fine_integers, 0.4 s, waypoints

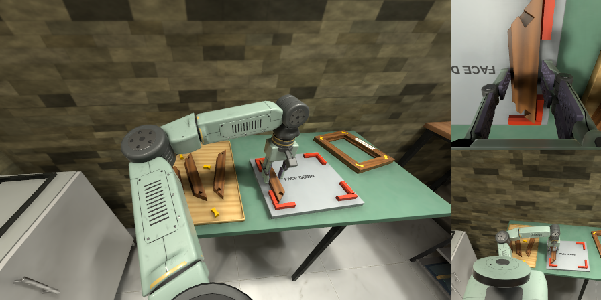R 604 -259 53, 0 0 -100, 4 100 0, 45. Base. Camera 240 -16 490, 77 -15 -62, -19 -98 0
60441,-25893,5282,614,31365,15,4478,0,0,0

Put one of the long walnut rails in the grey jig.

61600,-22403,8242,346,31371,9,4479,3,2,0
